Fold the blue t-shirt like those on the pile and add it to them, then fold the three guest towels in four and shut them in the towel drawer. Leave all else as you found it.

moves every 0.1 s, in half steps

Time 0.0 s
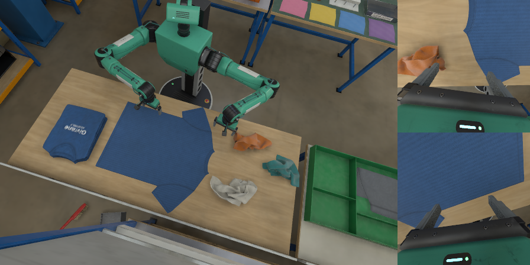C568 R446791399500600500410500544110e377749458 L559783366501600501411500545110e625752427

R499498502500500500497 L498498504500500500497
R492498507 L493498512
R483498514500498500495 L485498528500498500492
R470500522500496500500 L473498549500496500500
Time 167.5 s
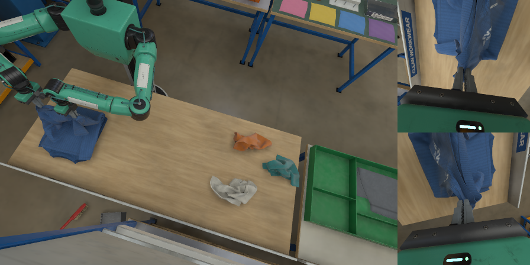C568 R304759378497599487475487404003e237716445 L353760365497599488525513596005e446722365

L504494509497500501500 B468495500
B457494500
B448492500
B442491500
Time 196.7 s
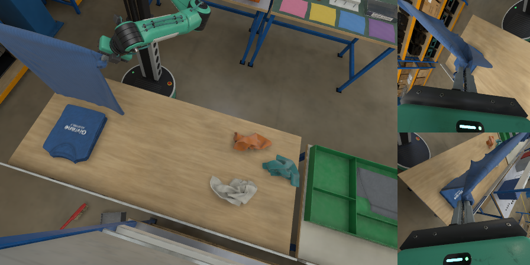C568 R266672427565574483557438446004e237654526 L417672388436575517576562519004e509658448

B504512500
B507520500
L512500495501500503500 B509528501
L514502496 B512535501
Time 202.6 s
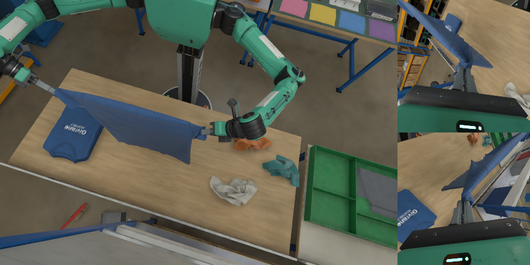C568 R368690358565574484558438447004e338670457 L520690322435574516576562520004e611674384

R500542504e503546490 L503542504e494546494
R501542503e503546490 L502542501e494546494
R501542503e503546490 L502542501e494546494
R501536503e503542490 L503536504e494544494
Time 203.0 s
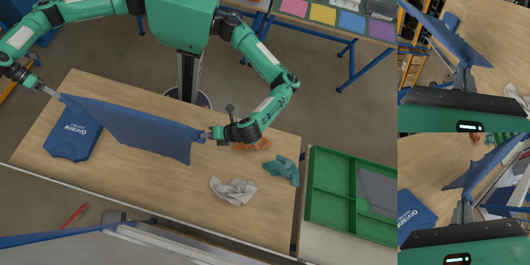C568 R368700358565574484558438447004e338680457 L520700321435574516576562520004e611684384

R500524504e503536490 L503524504e492536493
R500510504 L503508504
L503500504
hold
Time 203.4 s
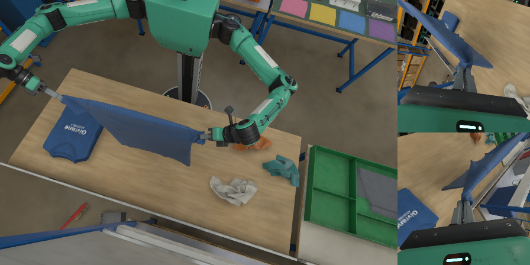C568 R368702358565574484558438447004e338685457 L520702321435574516576562520004e611688384

hold
R501498503
hold
hold
R499498488497502501500 L500498487497498501500
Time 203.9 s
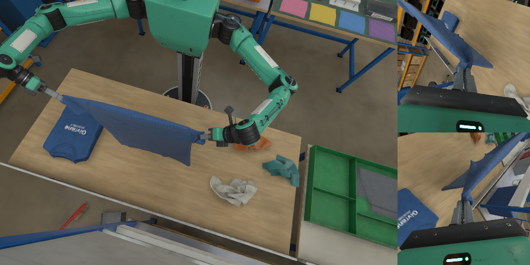C568 R368702358565574484558438447004e338685457 L520702321435574516576562520004e611688384

R497498471495506504500 L497498467494496499500
R493498453492508507500 L495498447489492499500
R492498439489510508500 L493500433488490498500
R492500430489512508500 L494500424486490497500
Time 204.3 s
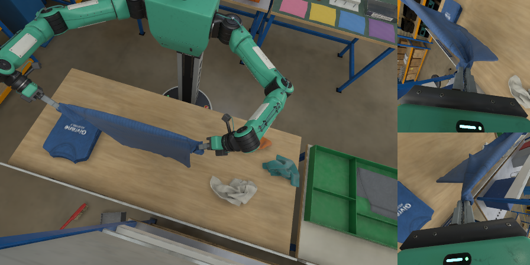C568 R367702346560576475557437448004e341684451 L519702308435576507575563520004e606688380

R491500425488512509500e529488445 L489498419485488499500e453488470
R487500423487514511500e531484446 L487500418483488498500e448482474
R486500424487514511500 L487500418483488498500
R484500425487514511500 L486500417483486498500
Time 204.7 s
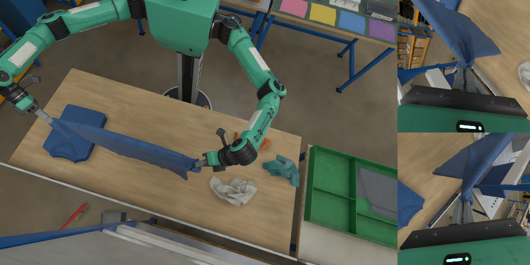C568 R364703328552577463557437448004e347682440 L516703289437577493575564519004e595685374

R481502422485514510500 L483500418481486497500
R479504421484514509500 L481504417479488500500
R478508422482512508500 L480506419480488503500
R479510421482512508500e558494438 L480510419482488504500
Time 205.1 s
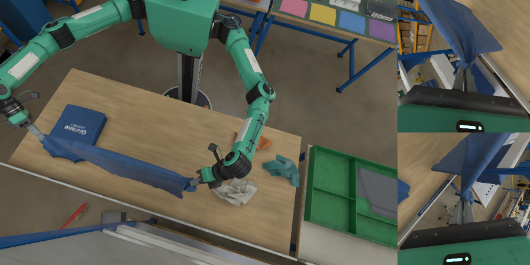C568 R360705310544575450556434450004e356682429 L511705271438575478573566516004e582684369

R480514423483512507500 L480514423482488504500
R482524436480512507500 L483524434479486505500
R487540457481514506500 L489536453480486503500e470520493
R496554495491510504500 L499550493490490501500e508530502
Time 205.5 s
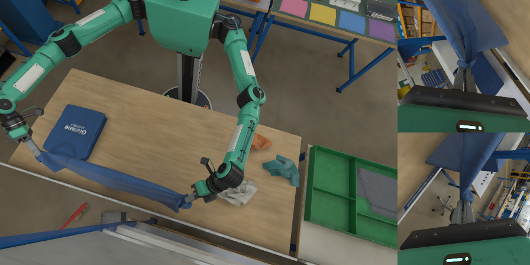C568 R357712297536569438554430454004e364684421 L508712258438570463571569514004e572686366

R505562532502504501500 L508562532500496500500e536540508
R512566554508500498500 L517566552507500499500e547540514
R516564563511498497500 L520564561511502497500
R517558566513498498500 L520558563514502496500
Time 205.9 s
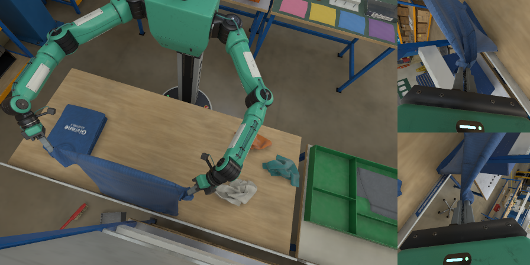C568 R359726308537573442554433449004e355692430 L511726268440573467572567518004e584694370

R517552569515498497500 L520552568516502495500
R519548574516498495500e470510543 L520548572516502495500
R519546578516498495500e471510546 L521546575516502495500
R518542580515498497500e474514545 L523542579516502495500
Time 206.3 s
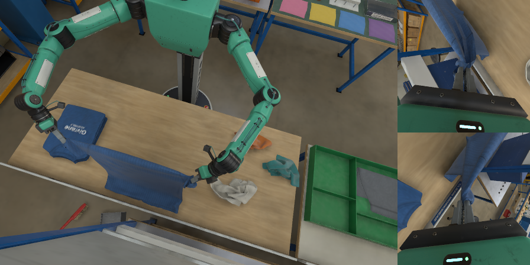C568 R363737323539578451553438442004e346695442 L515737283442578476574562525004e595698375

R521540579515498497500e476510544 L522540580516502495500
R521542579516498495500 L522540578515502497500
R519542578516498495500 L522542578515502497500e539510525
R519542578515498497500 L522544578516502495500e535506524
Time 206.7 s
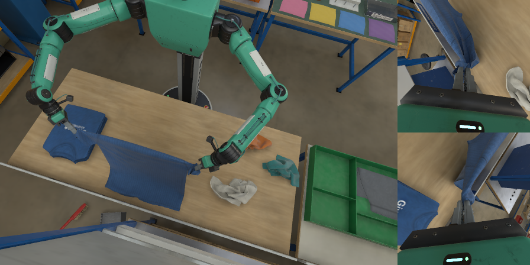C568 R367745339541582460552443436004e341697452 L519746299444582486576557530004e605701381

R521540579515496497500 L522542578515502494500
R521540579515496497500 L522540578514502496500
R521540579514498496500 L522538578514502496500
R520536577514498496500 L522536573514502496500
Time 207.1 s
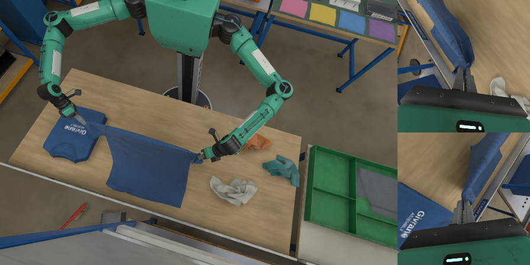C568 R372754355543585469552448432004e337699462 L523754315447585494579552534004e614702387

R517532570514498496500e490500531 L520534568514502496500
R514526558511498497500 L517526557511502497500
R511516542507498499500 L511518542508502498500
R506508526 L507510524
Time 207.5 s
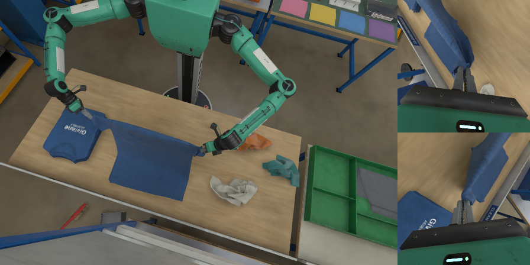C568 R374759365545586475552452429004e335699469 L526760325448586501580548536004e619704392

R501502510503500499500
hold
hold
R500498504
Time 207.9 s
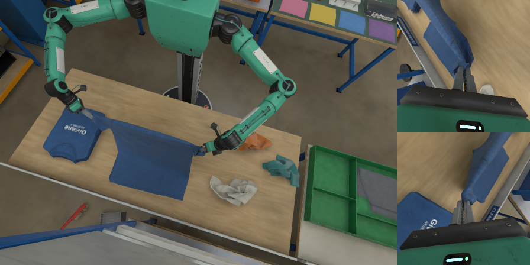C568 R374760365545586476552452429004e335699469 L526760326448586501580548537004e619704392

hold
hold
hold
hold
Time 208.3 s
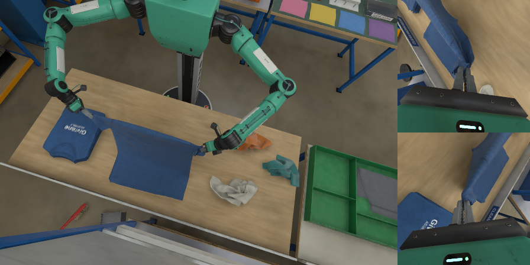C568 R374760365545586476552452429004e335699469 L526760326448586501580548537004e619704392

hold
hold
hold
hold
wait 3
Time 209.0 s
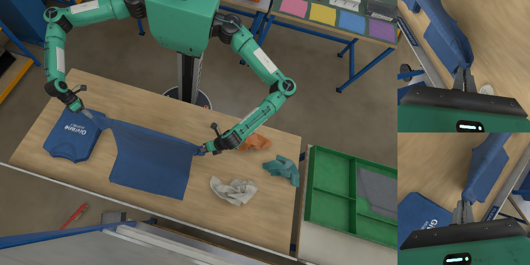C568 R374760365545586476552452429004e335699469 L526760326448586501580548537004e619704392

hold
hold
R503504515500498500500 L507502517502502501500e504494502
R508510532501498498500 L510510533
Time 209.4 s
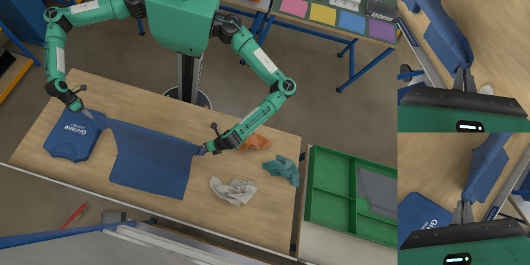C568 R374760366545586476552452429004e334699470 L526760326448586501580548536004e620703393

R513516548502496496500 L515516549504502502500
R516518559503496495500 L520522561505504503500
R518522567504496493500 L522524569505506503500
R522524573504494493500 L522526573507506504500
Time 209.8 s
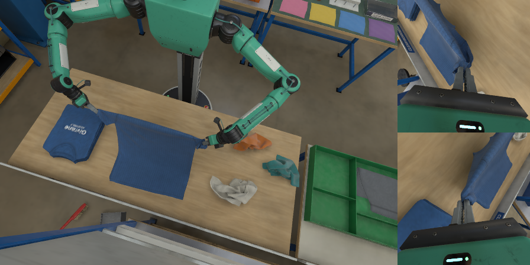C568 R377764376549585478552452430004e333700479 L529764337447585505580548536004e626704399

R522524578504494493500 L523524576507506504500
R521522579504494493500e494490545 L523522576507506504500
R521516579502494492500 L523518576506506506500
R521512579502494492500 L523514579506506506500
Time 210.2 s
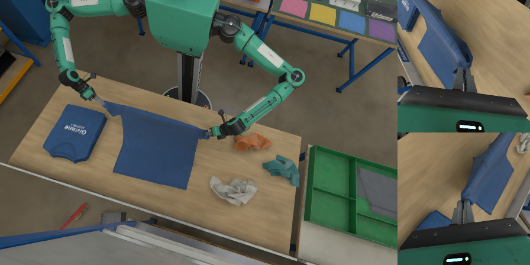C568 R382769392554582483553451431004e331698490 L533769353444582511580549534004e633703409

R521510579504494493500 L523510576506504506500
R521506579502496492500 L523508576506504506500
R521504579499496493500 L522506573506504506500
R520502581501496494500 L522504573504502505500
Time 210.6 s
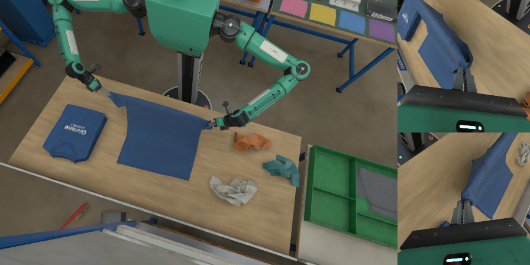C568 R386771409559579485552449432004e331695503 L538772369441579516579551534004e639699418

R521502579502498492500 L522502573503502506500
R521502579500498491500 L522502573505504507500
R522502582499498493500 L521502570506504506500
R522502582501496494500 L521502570504502505500
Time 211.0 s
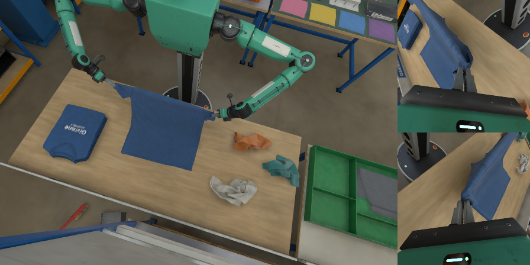C568 R391772428564576486550446433004e332689515 L542772387438576520577554534004e644694428

R521502579502496492500 L522504573503502506500
R521502579500498491500 L522504573503502506500
R520504581501498494500 L522504573506502506500
R520506581503498495500e514474546 L521506575507502504500
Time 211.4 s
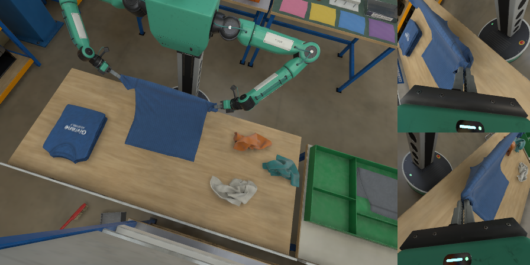C568 R395773443568573488548444433004e335682525 L546773400435573522575556535004e648687437

R520508581504498493500 L523510576506502501500
R521510579506500494500 L523512576506500501500
R520514581506500497500 L522514578508500502500e506478531
R519518578506500497500 L521520575508500502500
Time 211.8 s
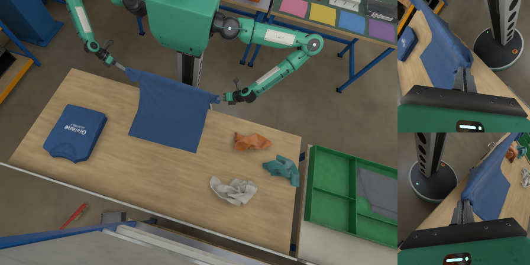C568 R400776462571570491546444431004e338677533 L551776419434570527574556537004e649681444

R517532569506500497500 L519532562507500499500
R514548558506498497500 L516548550507500499500
R509564539504498500500 L510564528504500497500
R503574520 L505574512
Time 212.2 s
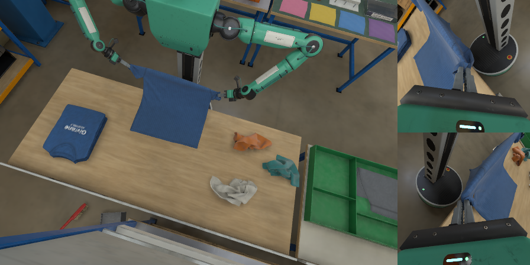C568 R403786474572569493545446429004e337678531 L553786429434569529574554540004e649683442

R499576502497498505500 L500578496496502495500
R496574486494496511500 L498576483489504494500
R491568470492494511500 L493568467487504495500
R486562458492494511500 L491560454487504495500
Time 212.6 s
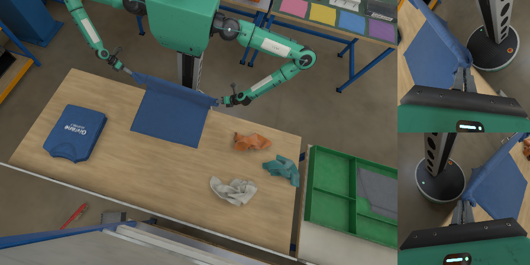C568 R403802471569572493550446432004e333689520 L552802426436572527576554535004e646694433

R485556451492496511500 L488554446487504495500
R485552448492496511500 L486552442487504495500
R484550446490496510500 L487550441485504494500e474542459
R484550446489494512500 L488548439483504493500
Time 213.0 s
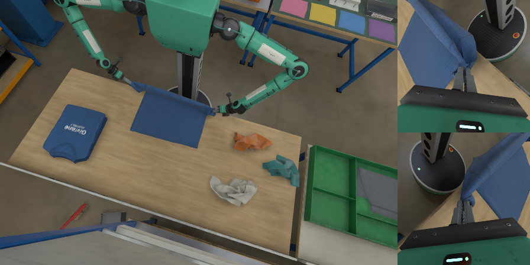C568 R400814459563577490556445438004e332699510 L549815413440577522579555527004e642705425

R484544446490494515500 L487542441483504493500
R486536449491496513500e500526454 L487538445486504492500
R488526459493498510500 L490528456489504494500
R489518469493498508500 L495518468492504498500
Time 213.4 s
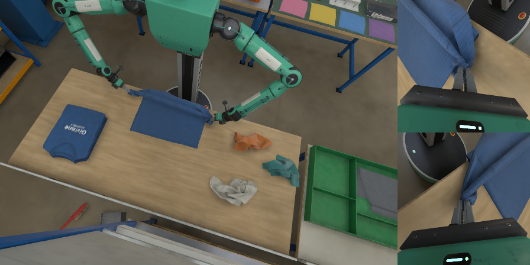C568 R397823448557581486562446443004e332705501 L546823401444581516582553519004e637712418

R494510485 L498508483494502499500
hold
hold
hold
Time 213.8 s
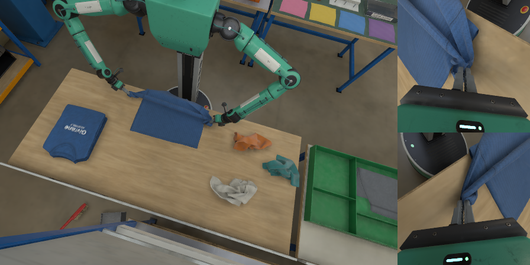C568 R396824446556582485564447444004e332706499 L545824399444582515583554517004e636713417

hold
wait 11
R501500507 L503500506
R502502513 L505502512
R505504521 L507504520
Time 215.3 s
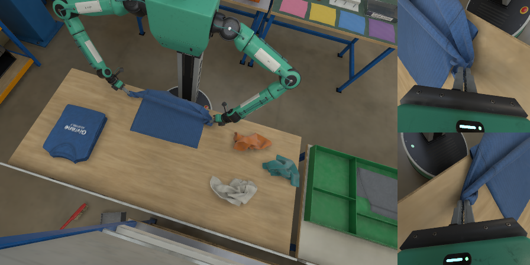C568 R396825447556582485564447444004e332706500 L546825400444582515583554517004e636713418

R505504528 L507506524
R505504528 L508506527
R506506526 L508506527
R504506522 L507504520
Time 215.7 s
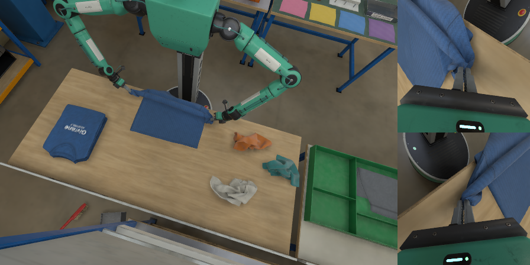C568 R398826452556582485564447444004e333706502 L547826405444582515583554517004e637713419

R502504517499500502538 L506502515501500498538
hold
hold
hold
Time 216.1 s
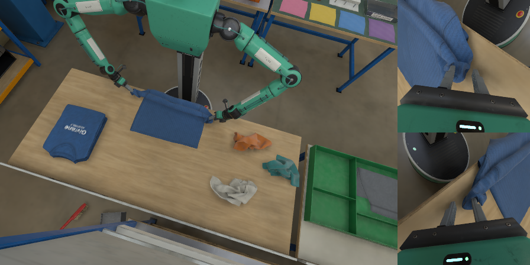C568 R399826454556582485564446445036e333706502 L548827407444582515583553518039e637712420

hold
L496498503
hold
hold
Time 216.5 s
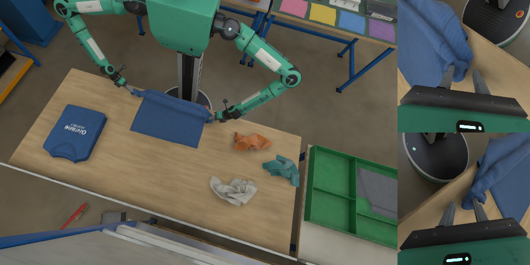C568 R399825453556581484564446445040e333706502 L548827407445582515583553517042e637713420

hold
hold
R490506510 L499496502
R482494513 L506484501
R472480514 L519470499
